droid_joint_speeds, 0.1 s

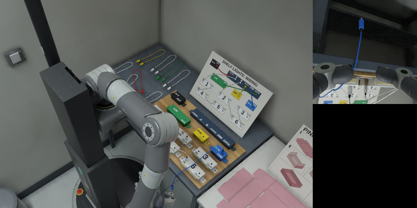R joints 88 73 -26 102 -87 -89 -70, 77 -371 839, 71 27 -65, -36 93 -1, 30, tips 0 -28 158, 30 125 156, 0 25 160, -30 125 157. Torso joints 908. Base. Camera -326 -817 2187, 41 50 -76, 77 -64 0

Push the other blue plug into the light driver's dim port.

[0.10, 0.46, 0.11, -0.42, 0.07, 0.06, -0.03, 0.81, 0.000, 0.000, 0.000, 0.000, 0.000, 0.000, 0.000, 0.000, 0.000, 0.000, 0.000, 0.000, 0.001, 0.000, 0.000, 0.00]
